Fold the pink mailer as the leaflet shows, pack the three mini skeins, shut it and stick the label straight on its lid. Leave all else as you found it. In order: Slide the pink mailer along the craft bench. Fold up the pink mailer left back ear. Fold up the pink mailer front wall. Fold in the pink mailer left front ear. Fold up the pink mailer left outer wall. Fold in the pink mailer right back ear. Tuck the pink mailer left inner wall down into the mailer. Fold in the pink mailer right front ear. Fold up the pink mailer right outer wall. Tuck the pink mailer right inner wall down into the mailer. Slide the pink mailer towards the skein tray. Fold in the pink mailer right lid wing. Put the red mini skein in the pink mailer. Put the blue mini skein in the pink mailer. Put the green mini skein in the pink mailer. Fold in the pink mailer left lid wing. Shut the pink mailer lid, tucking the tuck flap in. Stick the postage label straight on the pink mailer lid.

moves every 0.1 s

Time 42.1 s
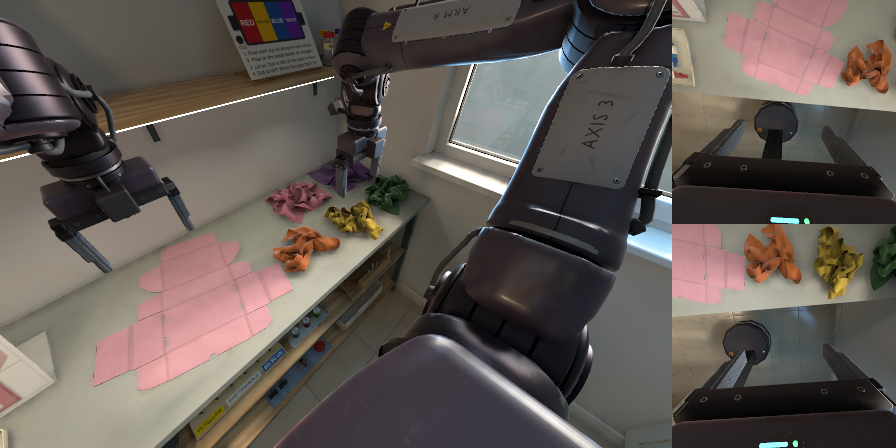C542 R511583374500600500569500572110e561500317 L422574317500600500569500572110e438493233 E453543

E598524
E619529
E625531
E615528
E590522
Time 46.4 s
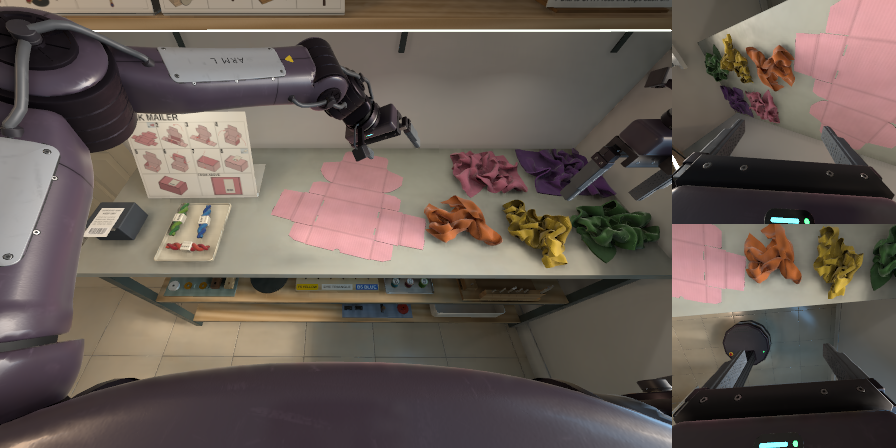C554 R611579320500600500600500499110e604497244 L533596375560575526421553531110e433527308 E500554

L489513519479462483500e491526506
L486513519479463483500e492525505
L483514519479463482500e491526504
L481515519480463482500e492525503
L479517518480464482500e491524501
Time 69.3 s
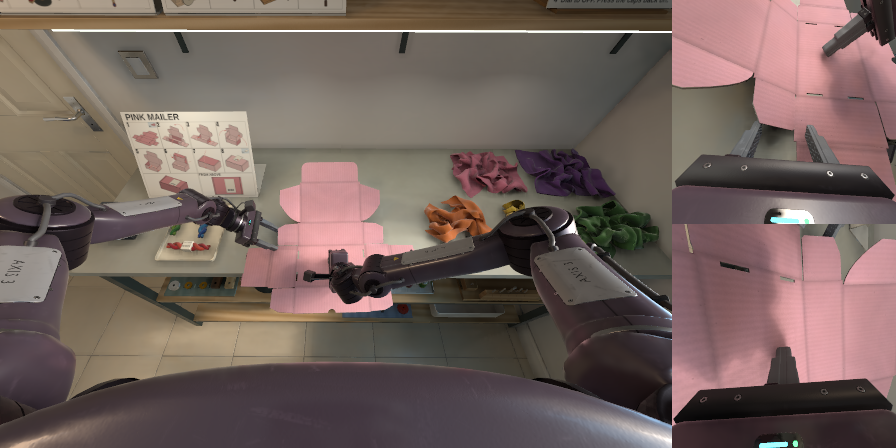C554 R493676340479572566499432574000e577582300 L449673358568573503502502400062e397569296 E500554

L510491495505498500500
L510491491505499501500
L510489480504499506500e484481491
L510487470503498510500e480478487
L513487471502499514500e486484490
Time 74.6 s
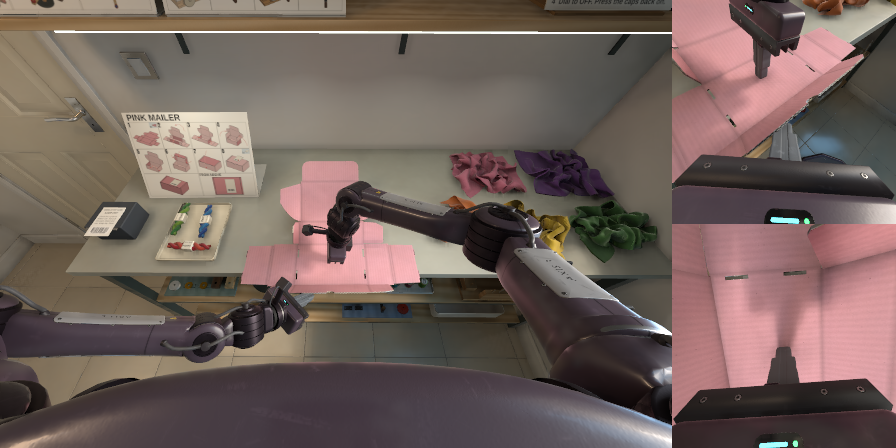C554 R493677342483599504499496600000e563584303 L479667310551571549569500427000e378578269 E500554

L500483527493510507500
L500488529494509507500
L500495531496507506500
L500501531497506504500e512494523
L499508530498505504500
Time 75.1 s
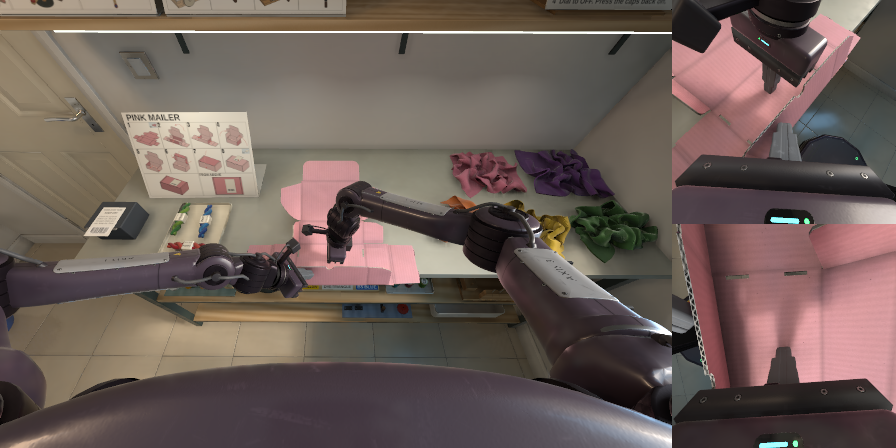C554 R493677342483598504499496600000e564584303 L479663323549580534557500418000e381572279 E500554

L499511527499503503500
L500508517
L500502506
L500494494502498499500
L501488484502497498500
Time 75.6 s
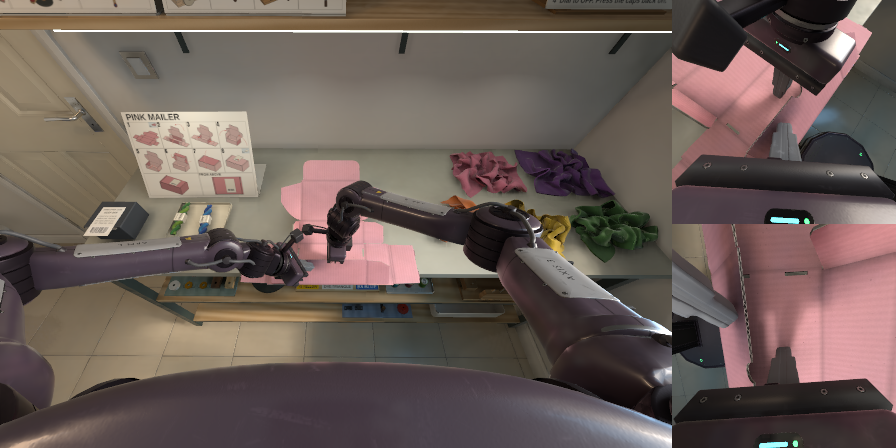C554 R493676342483598504499496600000e564584303 L479665329548582531554500416000e383572282 E500554

R502513497499500500500 L502489475503495497500
L500494472503495496500
L488503472502497497500
L475508475
L467509481
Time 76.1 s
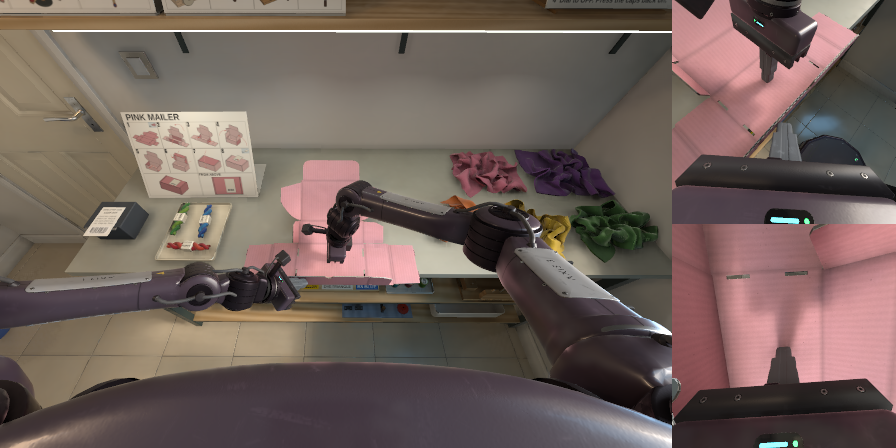C554 R492676342483598504499496600000e563584303 L473663315550579537559501420000e375571269 E500554

L464508487e485485474
L461508491e489485477
L463506494
L478503497
L494501499
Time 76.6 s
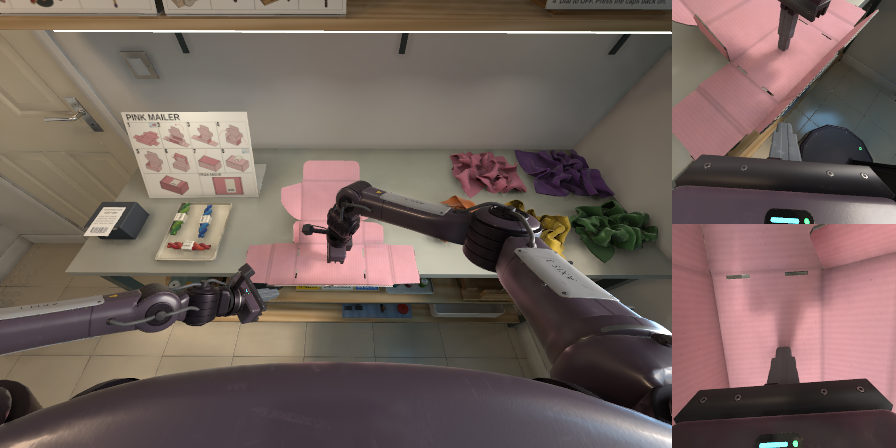C554 R493677342483599504499496600000e564584303 L455667310550578537559500419000e369564257 E500554

hold
hold
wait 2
L501500500
L502500500
hold
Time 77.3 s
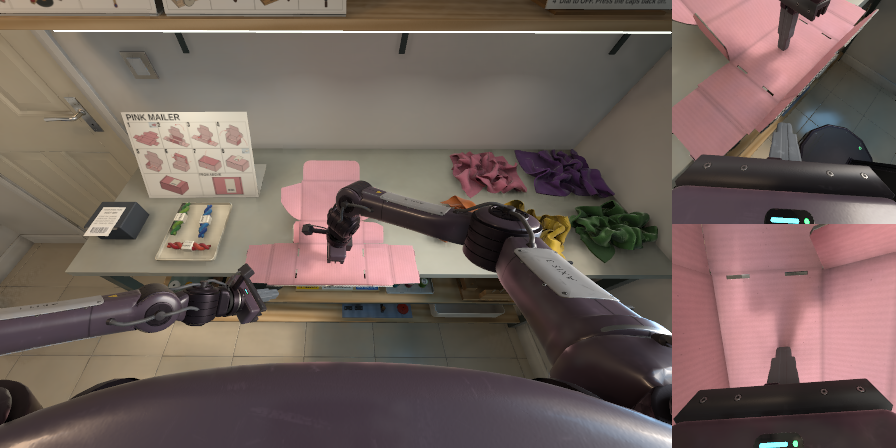C554 R493677342483598504499496600000e564584303 L455667310550578537559500419000e369564257 E500554

hold
hold
L494499519498504502500
L489498537497509504500
L495499540497512505500
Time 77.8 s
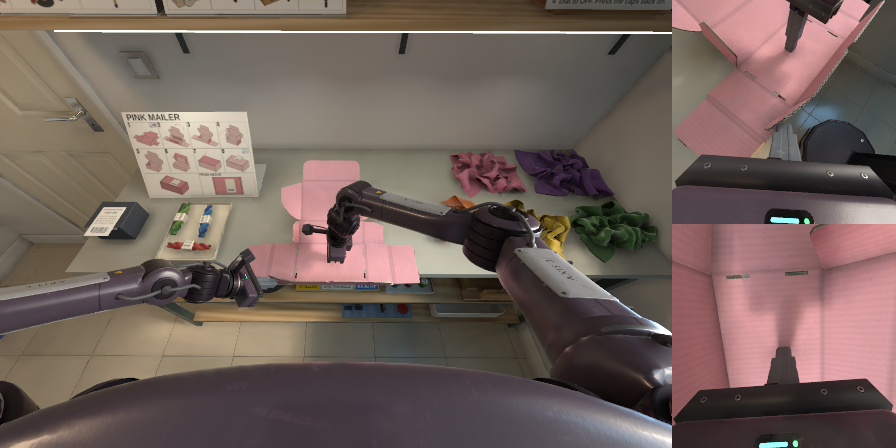C554 R493677342483598504499496600000e564584303 L453666320550581530552500414000e370564261 E500554

L505502534496514507500
L514500526496516509500
L520498519497517509500e522499541
L525497511498517508500
L528497504498516508500
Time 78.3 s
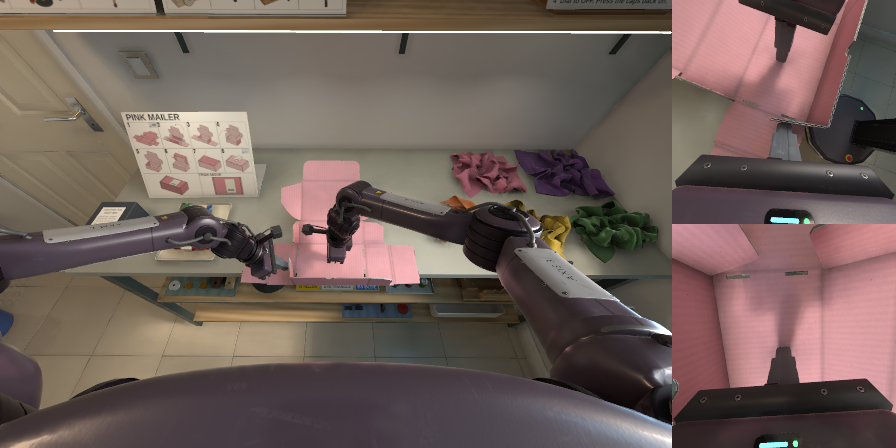C554 R493677342483599504499496600000e564584303 L462666330543590510522500403000e381565281 E500554

L533500497498515508500
L535505492499514507500
L532511484500512505500
L524515479500511504500
L513510485500507502500
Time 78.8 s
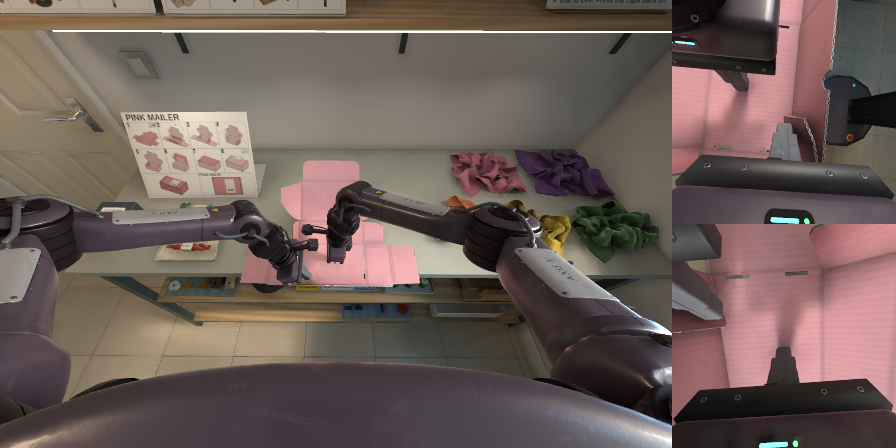C554 R492677342483598504499496600000e563584303 L477671323534594500498500400000e394568294 E500554

L503502497500501500500
L492494509500495498500e495494498
L483488518500491497500
L475488518500489496500
L470492512500489495500
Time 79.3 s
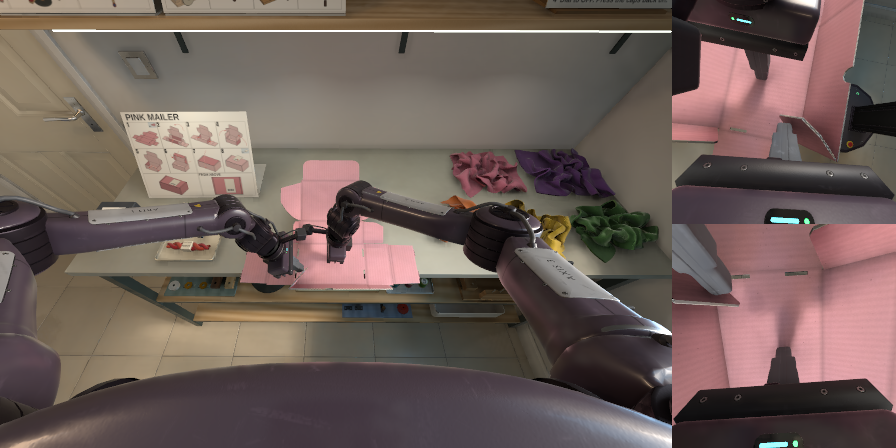C554 R492676342483598504499496600000e564584302 L469666329539592505512500401000e390565291 E500554

L470496506501488494500
L474498503501489494510
L480496506501498497500
L486494513500507500540
L492499520500511502540
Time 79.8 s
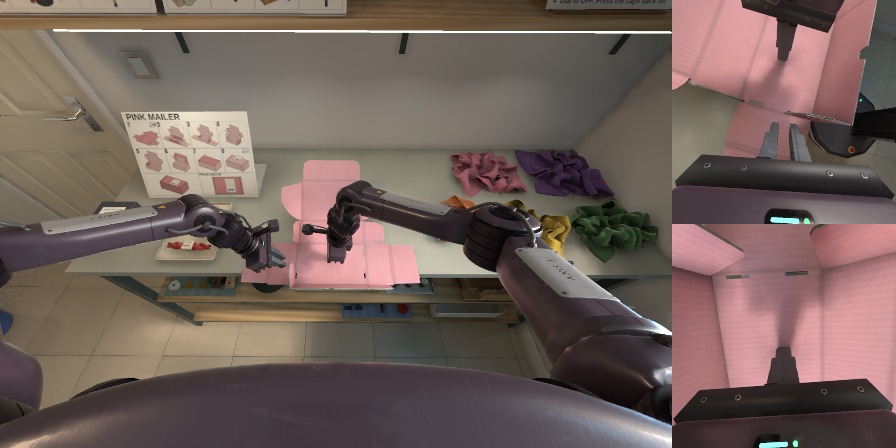C554 R493676342483599504499496600000e564584303 L458664333544590508518500402015e382563283 E500554

L497507521500512503540
L500511520500512503540
L502514518499511502539
L501516511
L501517504500502501500e512505509
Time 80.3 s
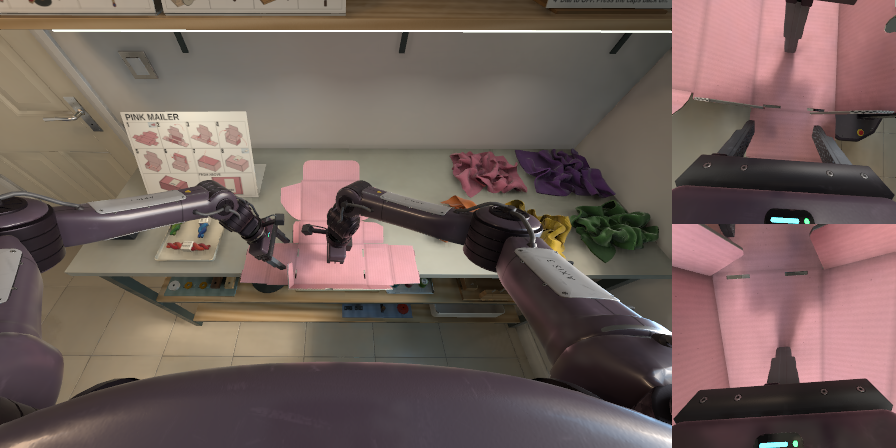C554 R492676342483598503499496600000e564584302 L457670342541591499498500400082e391565292 E500554

L500515500
L500511500
L500510499
R502511497 L500509500
R502500498 L500509500
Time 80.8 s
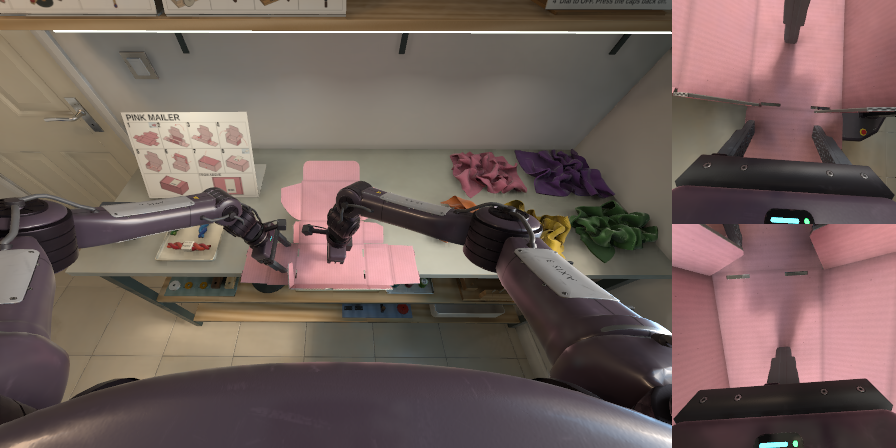C554 R493677342483598504499496600000e564584303 L458676343541591499498500400082e394568294 E500554

R504488498499500501500 L500511500
R520479498500502505500 L500512500
R539478499500503509521e556491488
R550481498499504511500e563490480
R550482499499504512540
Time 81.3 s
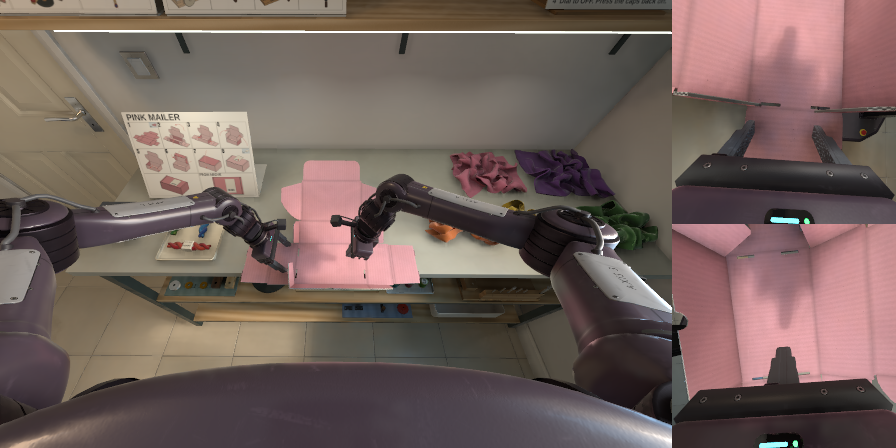C554 R510666341470595505504497600000e584580298 L457676343541591499498500400082e394568294 E500554

R549486500499504511540
R549490503499504511540
R550495506499503511540
R549499509499503510540
R542506520499503507540
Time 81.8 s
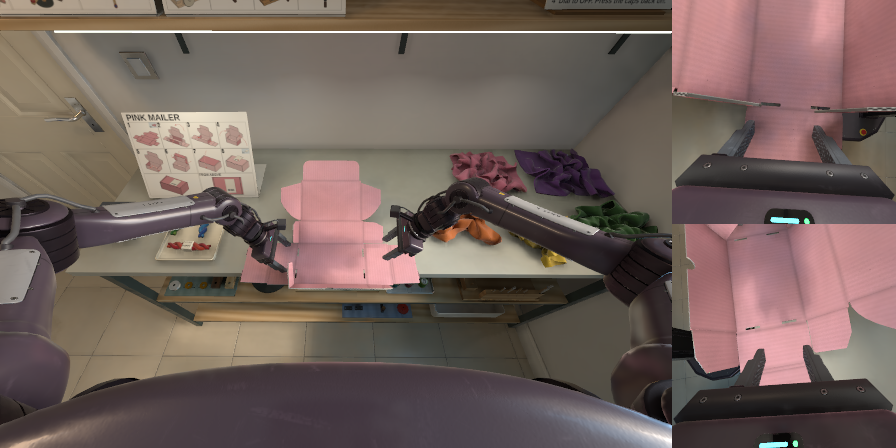C554 R537663344453588506511500599061e606576282 L457676343541591499498500400082e393568295 E500554

R531514530499502504536
R511524533
R495530529
R491520517
R496507506
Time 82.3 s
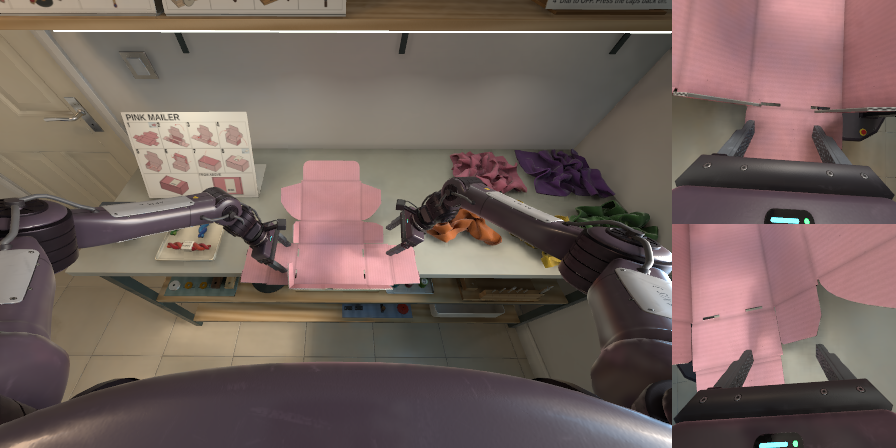C554 R541673357450587506512501599090e597580289 L457676343541591499498500400082e394568294 E500554

hold
hold
hold
hold
R499501501
R498501502
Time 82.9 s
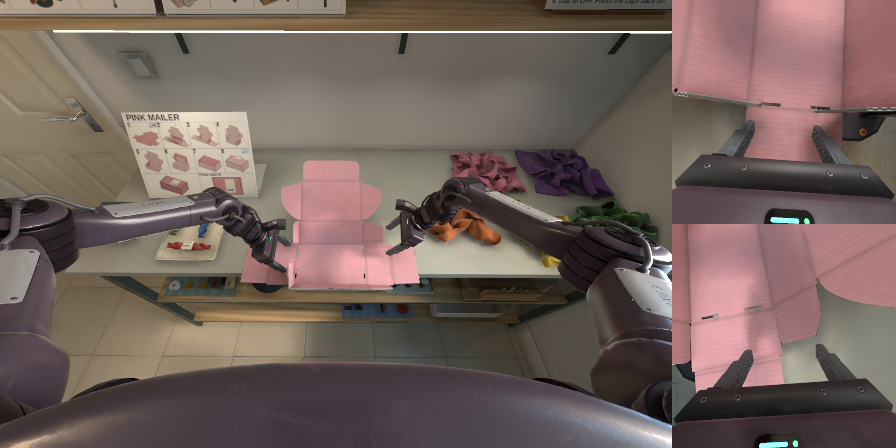C554 R541674357451587506513500599090e596581290 L457676343541591499498500400082e394568294 E500554

R499501502
R500501501
hold
hold
R491501499501500505500
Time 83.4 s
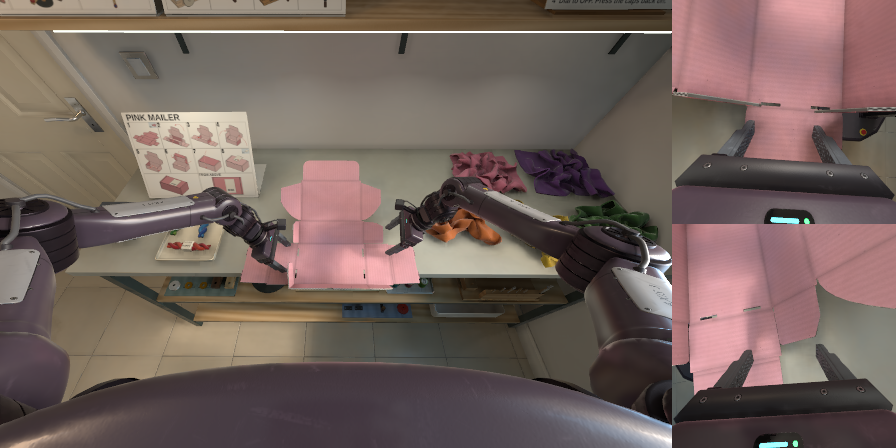C554 R540674357450586506513500599090e596581290 L457676343541591499498500400082e394568294 E500554

R482500498502500510500
R478496497502501511500
R477492496501502511500
R469493496501503511500
R465499499500505510500e496510496
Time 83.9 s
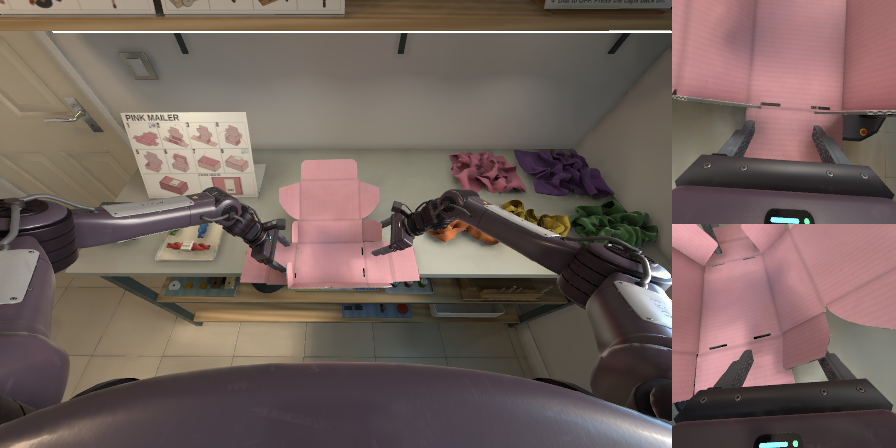C554 R527672356434574512518500598090e597585285 L457676343541591499498500400082e393568294 E500554

R464504501500509507500
R466506502500512503500
R476504499503513500500
R487499496507512498500
R493496492510511497500
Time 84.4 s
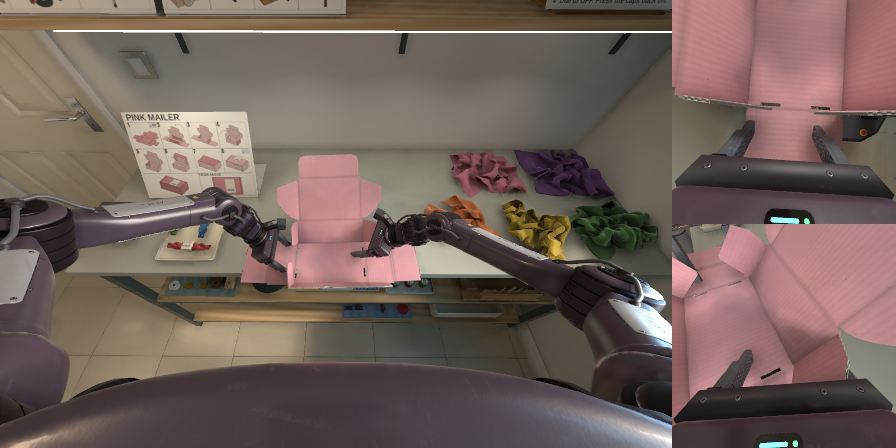C554 R515672355437571532539494592090e598592279 L457676343541591499498500400082e393568294 E500554

R494495489511510496500
R494496488509511495500
R494499489507511495500
R495504492504506497500
R495509495502501499500
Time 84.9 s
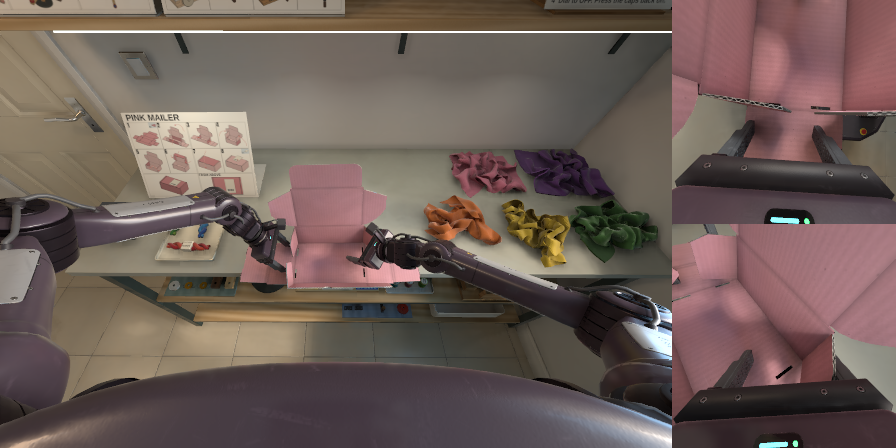C554 R513672351449569551555480581090e602595270 L457676343541591499498500400082e393568294 E500554

R495512496
R496513497
R497515496
R498518495
R499519494
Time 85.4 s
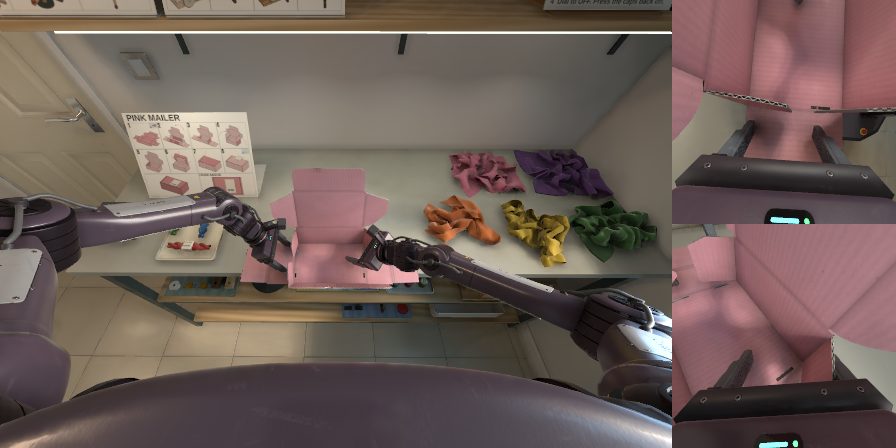C553 R513673352447567552556481581090e602596270 L457676344541591499498500400082e394568295 E500554

hold
hold
L501504500
L500495497502499500503
L499487481508499501500
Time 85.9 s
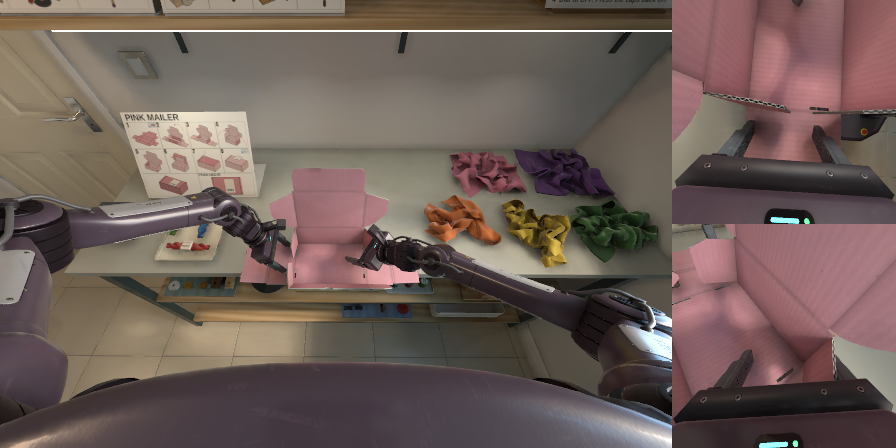C554 R513673351446566551555483581090e602596268 L457674341540592502498503400082e392567293 E500554

L497480463515499502505
L492478455518498503500e460486456
L486480455518498503503
L484487456518499502500
L484497456517499502500
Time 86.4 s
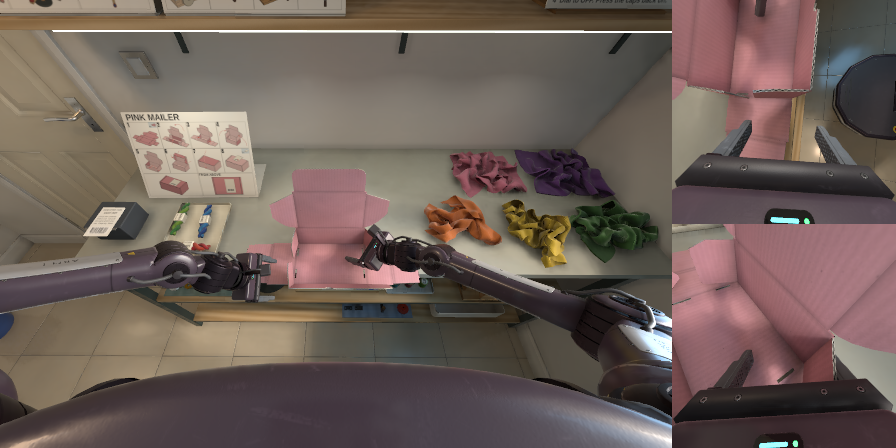C554 R513673351446566551556483581089e602596269 L451665318535588533500536407091e372561268 E500554

L488509459516499502500
L491520463516499503500
L493532472515499503500
L495542481515498503500e512539508
L497548494516498503500e520552510
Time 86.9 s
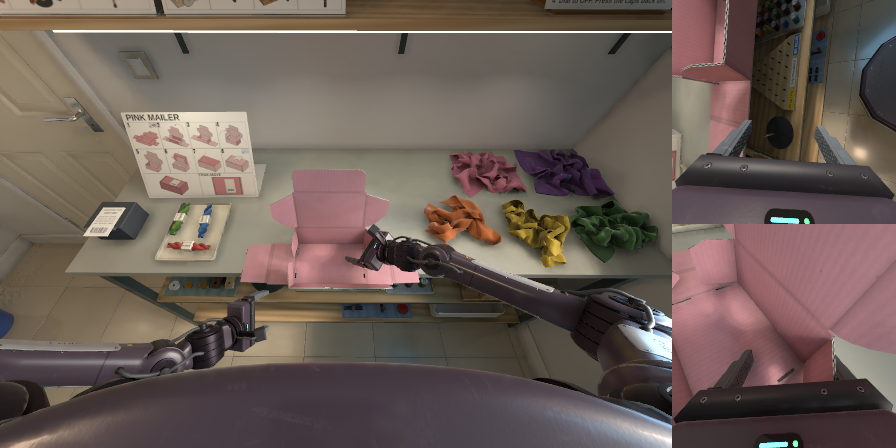C554 R513673351446567551556483581090e602596269 L446681302529576558500560420090e371571259 E500554

L499550504516499502500e528557511
L501535506512499501500e524540509
L502513504e511517504
hold
hold
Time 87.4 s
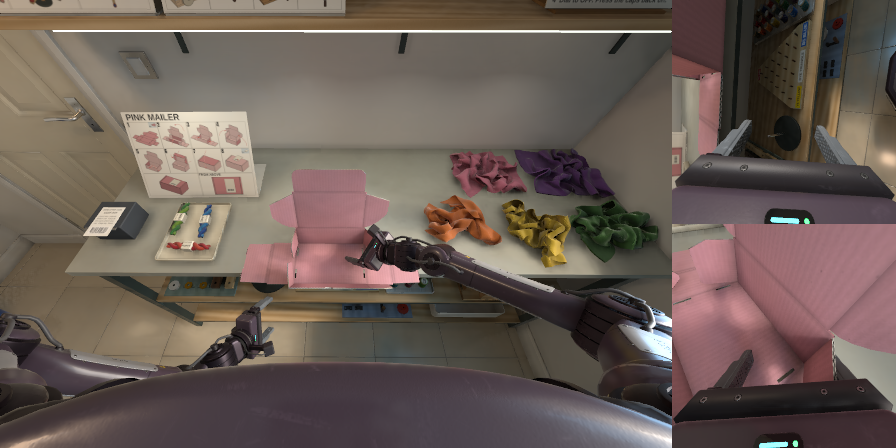C554 R513673351446567551556483581090e602596269 L446693304527568568499571429090e379588262 E500554

hold
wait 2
L499500500
hold
hold
R501518493501498494505 L499504513500501500500
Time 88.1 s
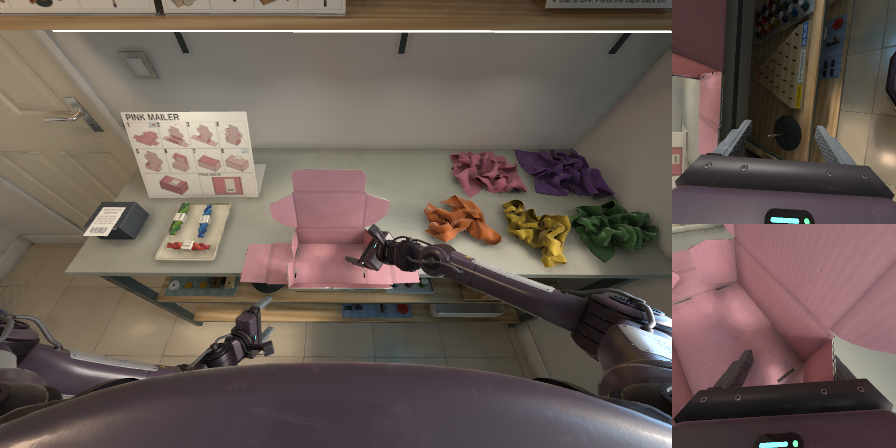C554 R513673351446566551556483581090e602596269 L446693305527568568499571429090e379588262 E500554

L499506526
R502518494 L499503528
L500497522
R502518495 L500486513500502499500
R504518495501499493500 L501476505500503497500
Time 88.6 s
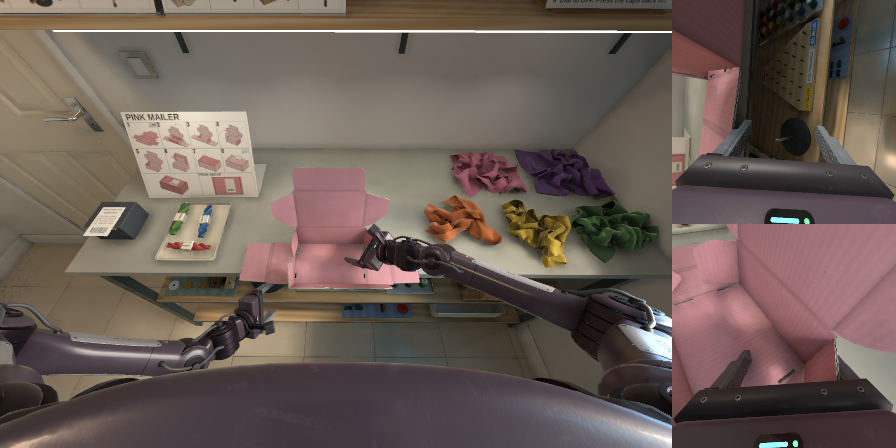C554 R513673351445566551555483582095e602596269 L446690316530568567498571429090e379585264 E500554

L503469504498505494500
R504518495501499493500 L507466506496506491500e484469495
L515464508493504489503
L522464508490501489503
L528465507487496492503
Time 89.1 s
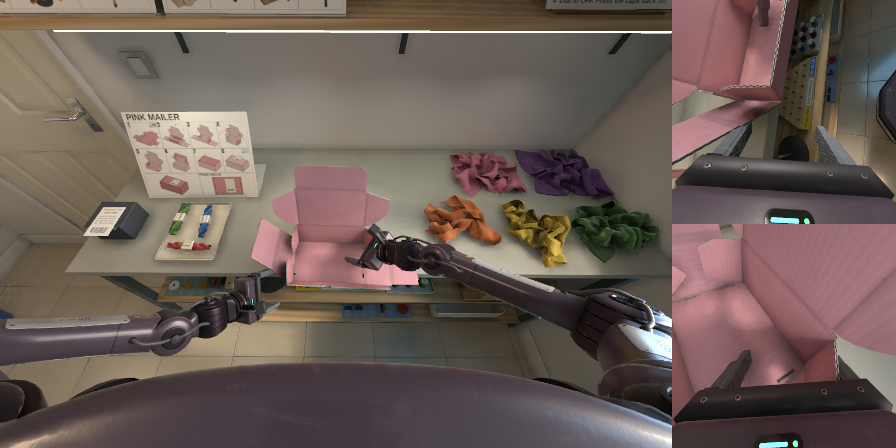C554 R513673352445567551555483581094e602596269 L454672318544570556506560420092e372571261 E500554

L530469506485493496503
R503518495 L526475507486495502500
R503518495501499493486 L518482505487497508500
L511487504491498511500
L509491503495498512500
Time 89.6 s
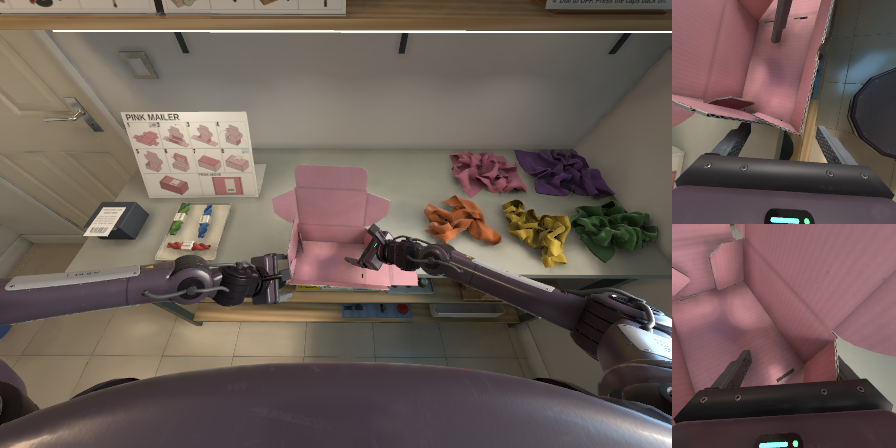C554 R513673351446567551556483581093e602596269 L463662321531585543508543410093e374568270 E500554

R502518494 L508495501497497513500
R499518490 L510496502497496514500e526507538
R497518487 L511498502497495514500e534509543
R496519486 L511500503497496512500
L510504502498499507500
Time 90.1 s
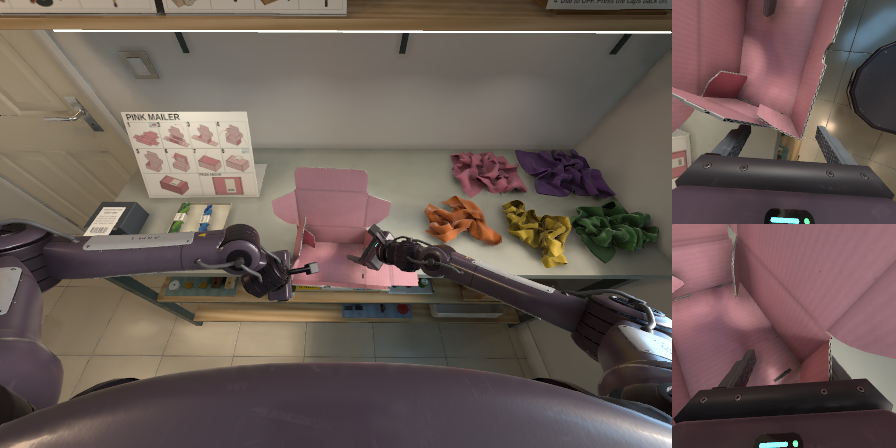C554 R514673352447567553557482580082e602596268 L465661321504592540508540409093e389572287 E500554

L509509501
L508512499
L505514498
L499515497
L493515497496503500500
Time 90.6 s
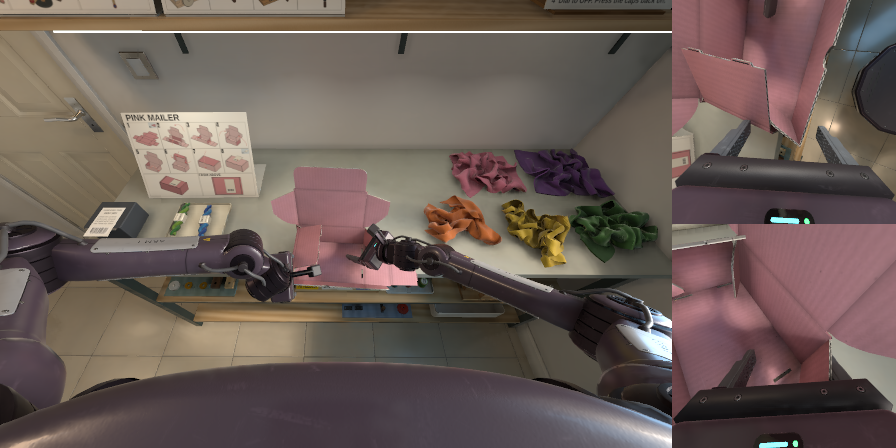C554 R513673352447567552557482580082e601597269 L465662322504590544508543410094e389573288 E500554

L489515496495502501497
L488515495
L490515495
L493515494493501500489
hold
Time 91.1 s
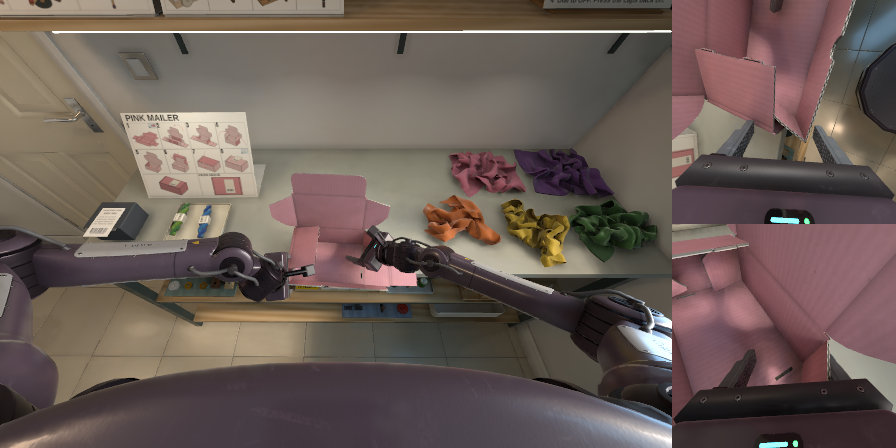C554 R513673351447566552556482580081e601597269 L462662323505589545508545411084e385572285 E500554

L495516491493501501489
L496515493
R498519491500497494500 L496516492492501502487
L495515494
L495516493491502501488
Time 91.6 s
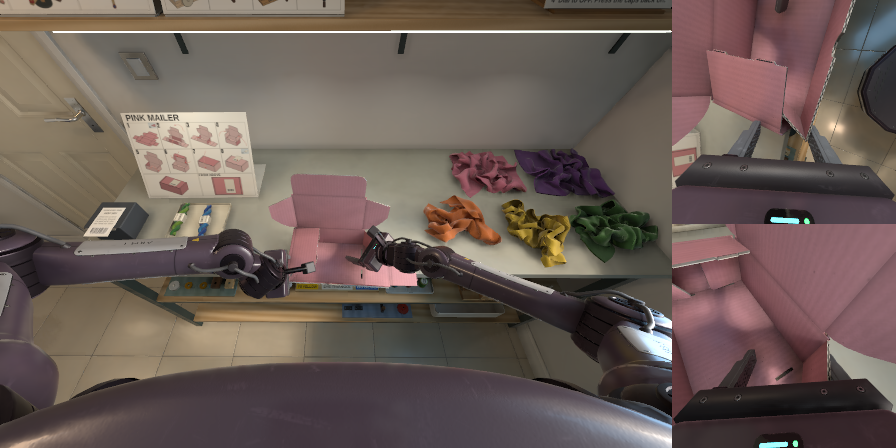C554 R512673351446566552556482581081e601597269 L462661325505589546508546411066e385572285 E500554

L495515495492501501500
L495516494
L496515496
L496515497
L496515498
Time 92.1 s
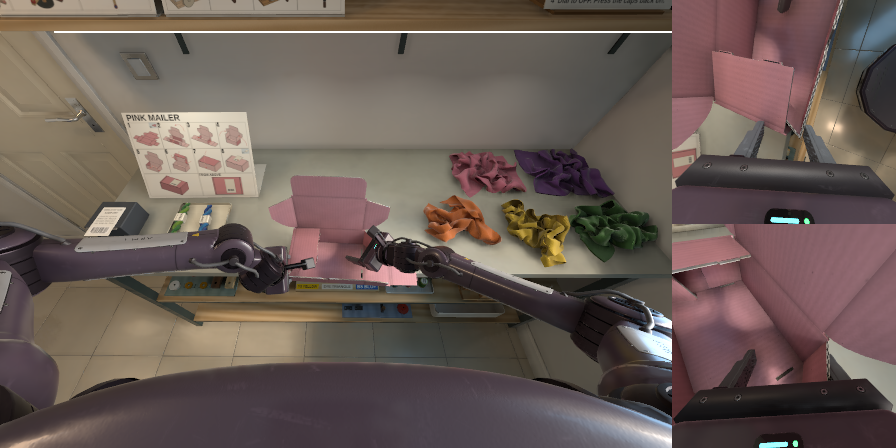C553 R513673352446566552556482581081e601597269 L462661327505589544508544411055e386571287 E500554

hold
hold
L496515497
hold
hold
L496515497494501501493
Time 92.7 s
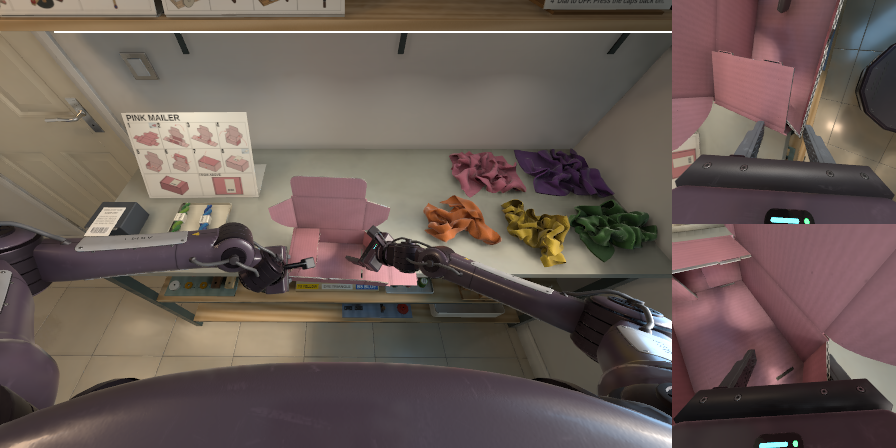C553 R513673352446566552556482581081e601597269 L462661327505590544507544410055e386571287 E500554

hold
hold
hold
L496516496494501501492
L496515497
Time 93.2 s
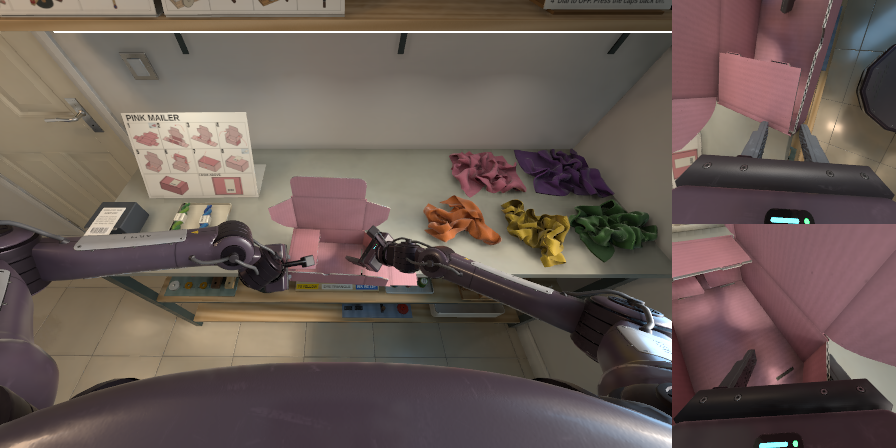C553 R512673351446566552556482581081e601597269 L462660328505590544507544410044e386571287 E500554

L496516496
L496515497
L496515498
L495515498495500501500
L494515498
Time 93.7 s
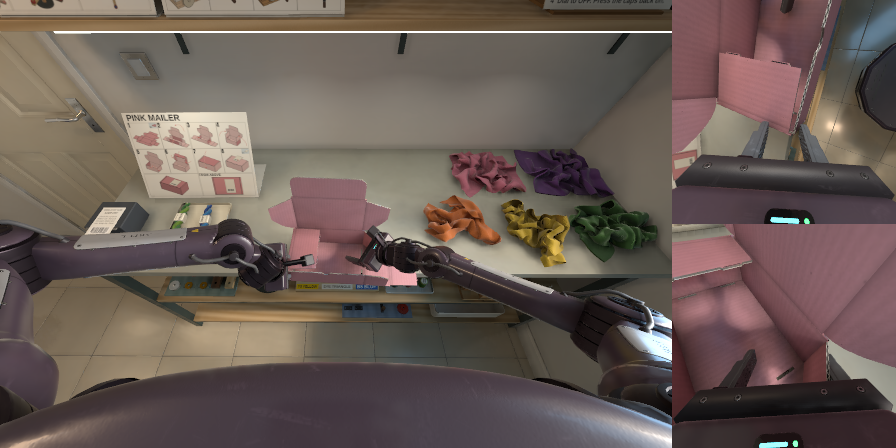C553 R512673351446566552556482581080e601597270 L461660328505590544507543410043e386571287 E500554

hold
hold
hold
R501508496
R505499498500497493488
R518491499501493491500
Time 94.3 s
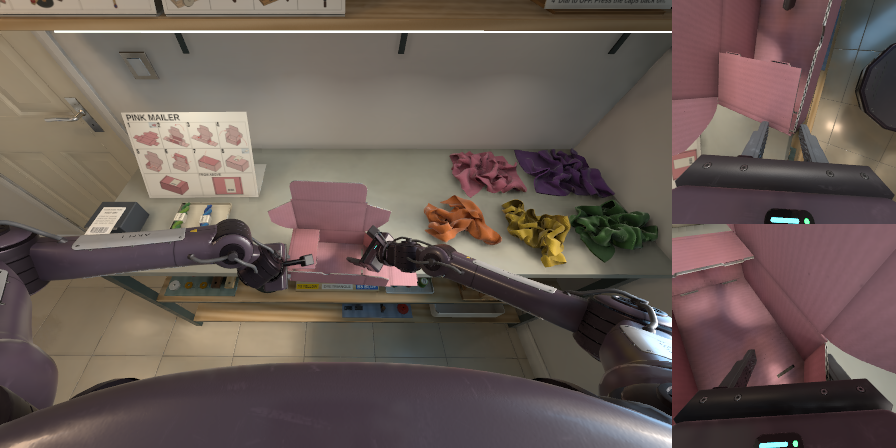C554 R514673350447569550554481582081e602596269 L461660328506590543507543410043e386571286 E500554

R529485493501489491476
R530487479500487491500e523472494
R522492469499487490478
R503494472498489488500
R485496480498490485500
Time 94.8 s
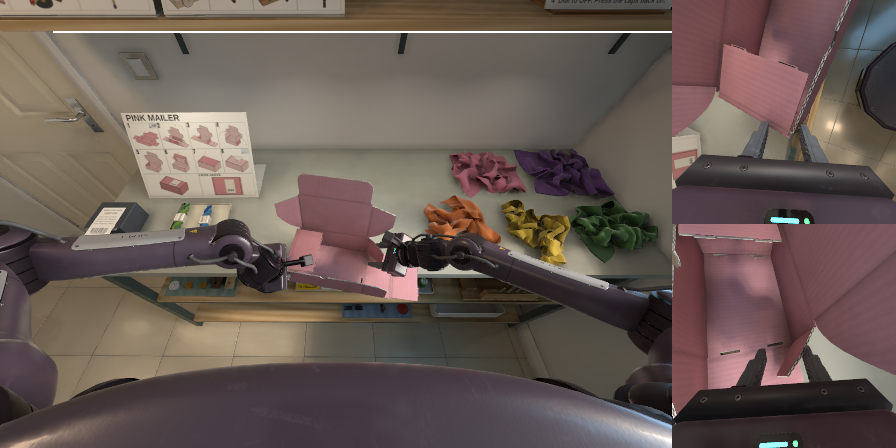C554 R525668340450577540533475591051e611584267 L461660328505590543507543410043e385571286 E500554

R472498489499491485500
R465500496499491487500
R467500507500492489500
R470501514501492491500
R476501522501495493500
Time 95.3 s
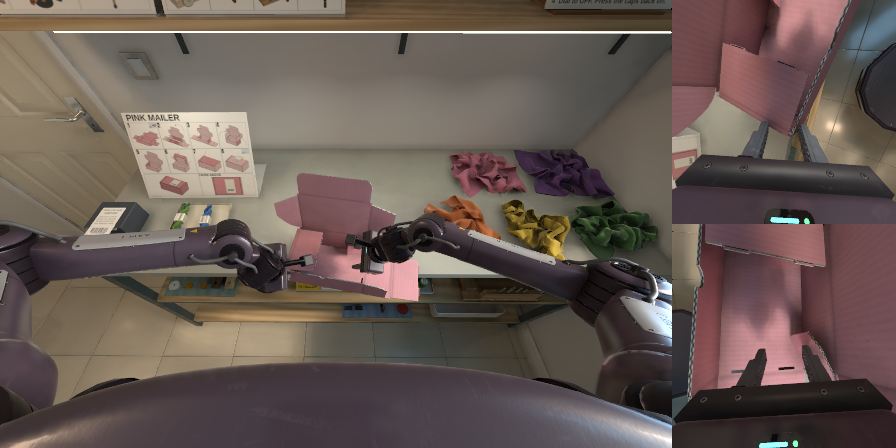C554 R511667339466588532509470595050e599589281 L461660328505590543507543410043e386571286 E500554

R483501526500499495500
R490500518500501497500
R495497506500501500467
R493483499496499506500
R486470496493498512460
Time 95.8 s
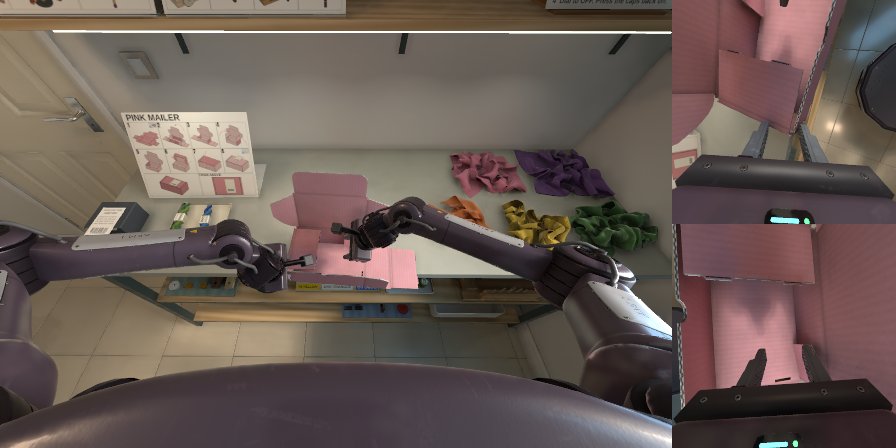C554 R505664346466590529508472596050e592590287 L461660328506590544507543410043e386571286 E500554

R477469495491498515460e500494505
R468476494491498515460
R461486495491498514500
R458495494491497514500
R457498495491497515500
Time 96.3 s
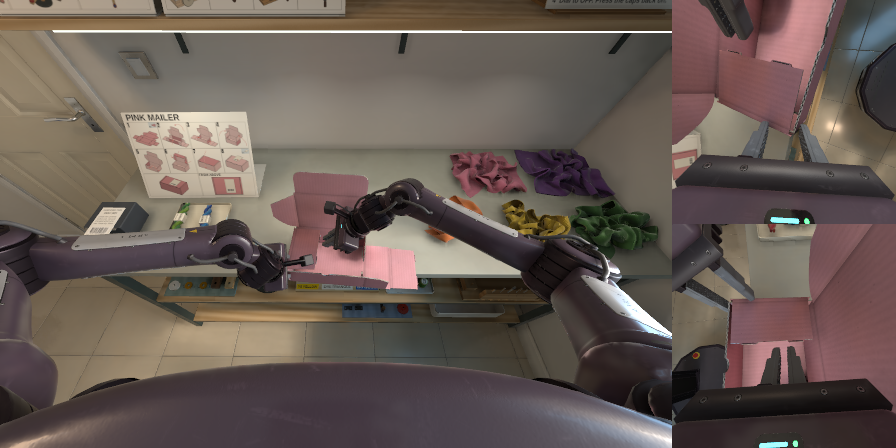C554 R487653343442580513509491599002e587590290 L462660328506590543507543410043e386571286 E500554

R461500496492498514500
R479508497495499509500
R497518498
R503522500
R500523500
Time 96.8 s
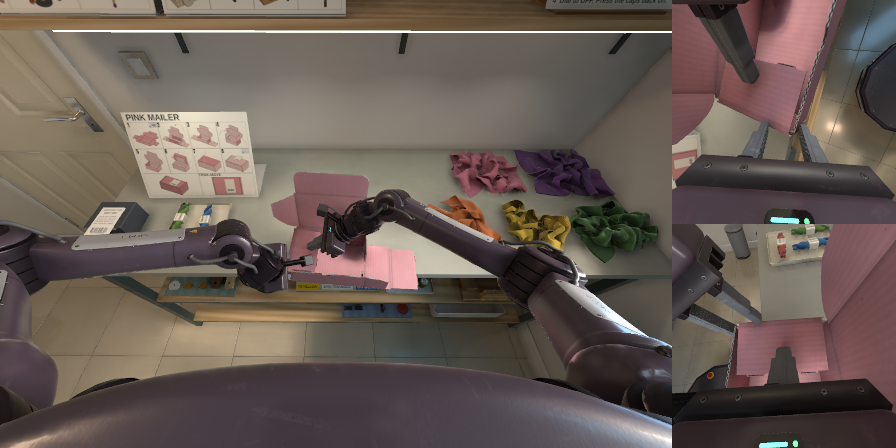C554 R477657342431572506508500600000e580595289 L462660328506590543507543410043e386571286 E500554

R495523500
R491522500
R487520501
R486519501
R491520500
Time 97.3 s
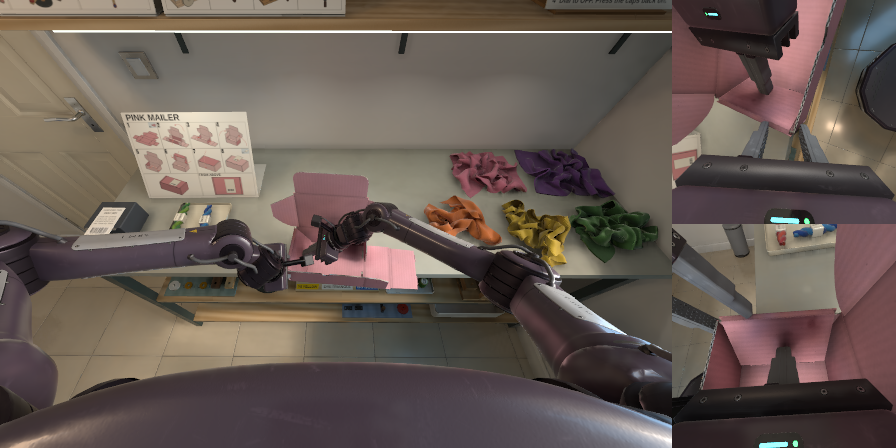C554 R473669342430572506508500600000e573599290 L462660328506590543507543410043e386571286 E500554

R496520500
R498515501
R497510500
R498511499
R498514498
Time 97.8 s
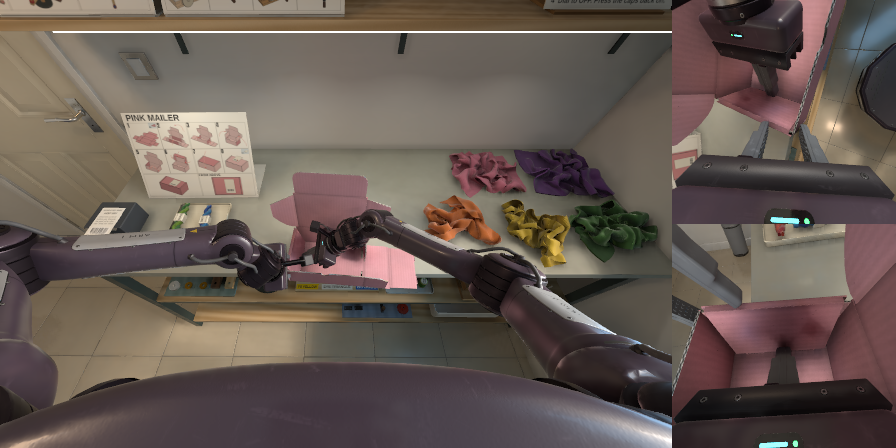C554 R471675343430571506508499600000e569600290 L461660328505590544507543410043e385571286 E500554

R498515498
hold
hold
hold
L498505496
